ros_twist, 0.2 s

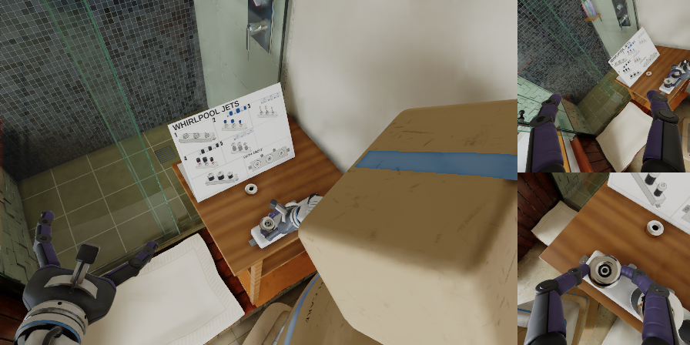R 322 -230 88, 56 8 -82, 15 -99 0, 45, tips 0 -29 145, 0 32 146. L 405 139 583, 58 -65 -49, -81 -41 -42, 126, tips 0 75 146, 0 -74 147. Base. Camera 114 178 1036, 30 -48 -82, -82 -57 3

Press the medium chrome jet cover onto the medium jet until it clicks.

right_twist: {linear: {x: 0.000, y: 0.000, z: 0.000}, angular: {x: 0.00, y: 0.00, z: 0.00}}
right_gripper: {position: 0.030}
right_thumb: {thumb_x: 0.000, thumb_y: 0.000, thumb_z: 0.000}
right_index: {index_x: 0.000, index_y: 0.000, index_z: 0.000}
left_twist: {linear: {x: 0.000, y: 0.000, z: 0.000}, angular: {x: 0.00, y: 0.00, z: 0.00}}
left_gripper: {position: 0.126}
left_thumb: {thumb_x: 0.000, thumb_y: 0.000, thumb_z: 0.000}
left_index: {index_x: 0.000, index_y: 0.000, index_z: 0.000}
cmd_vel: {linear: {x: 0.000, y: 0.000}, angular: {z: 0.00}}
